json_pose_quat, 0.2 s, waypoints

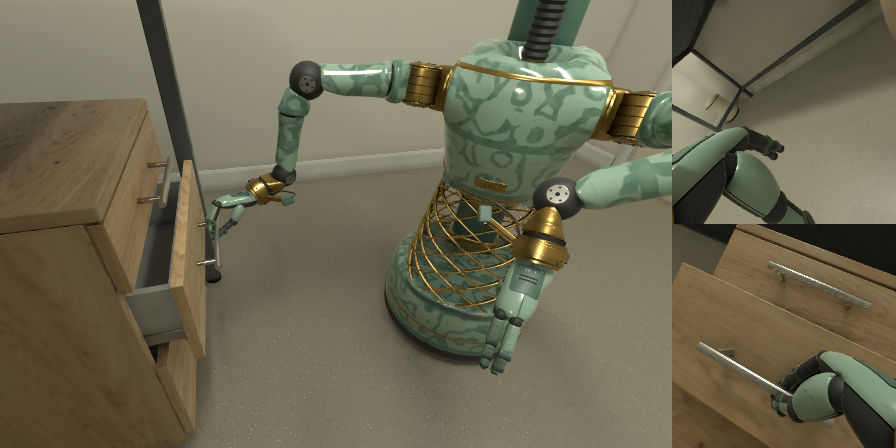R 403 -486 356, 61 -3 -79, 61 -62 49, 0, tips 14 42 102, 18 49 105, 4 40 102. L 435 63 426, 0 0 -100, -100 0 0, 81, tips 13 10 103, 18 -89 104, 3 -89 105. Camera 804 -10 820, -73 -36 -59, -47 88 4
{"right": {"position": [0.403, -0.486, 0.356], "rotation": [0.153, 0.853, 0.410, 0.285], "gripper": 0.000, "thumb": [0.014, 0.042, 0.102], "index": [0.018, 0.049, 0.105], "middle": [0.004, 0.040, 0.102]}, "left": {"position": [0.435, 0.063, 0.426], "rotation": [0.000, 0.707, -0.707, -0.002], "gripper": 0.081, "thumb": [0.013, 0.010, 0.103], "index": [0.018, -0.089, 0.104], "middle": [0.003, -0.089, 0.105]}}

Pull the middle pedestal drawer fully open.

{"right": {"position": [0.365, -0.447, 0.362], "rotation": [0.154, 0.850, 0.412, 0.288], "gripper": 0.001, "thumb": [0.019, 0.076, 0.077], "index": [0.016, 0.023, 0.090], "middle": [0.004, 0.033, 0.098]}, "left": {"position": [0.435, 0.062, 0.425]}}
